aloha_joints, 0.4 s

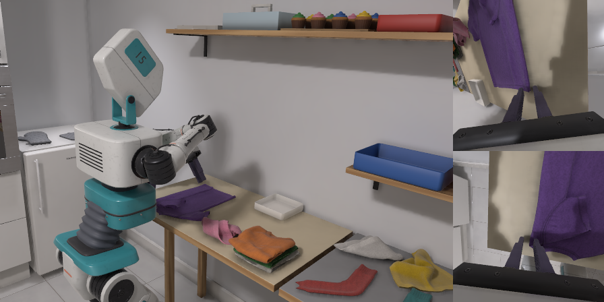R joints 106 -15 -110 95 -73 58 103, 276 157 809, -5 11 -99, -1 -99 -11, 26. L joints 75 33 -78 51 115 -74 9, 613 168 815, 4 -61 -79, 4 79 -61, 26. Torso joints 288. Base. Camera -647 -1195 1514, 70 66 -28, 69 -72 4
[1.317, 0.580, -1.365, 0.891, 2.008, -1.287, 0.152, 0.20, 1.859, -0.268, -1.928, 1.650, -1.274, 1.015, 1.803, 0.20, 0.288, 0.000, 0.000, 0.000]

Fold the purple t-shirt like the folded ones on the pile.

[1.402, 0.606, -1.449, 0.976, 1.957, -1.282, 0.256, 0.20, 1.862, -0.254, -1.913, 1.659, -1.287, 0.988, 1.807, 0.20, 0.287, 0.000, 0.000, 0.000]
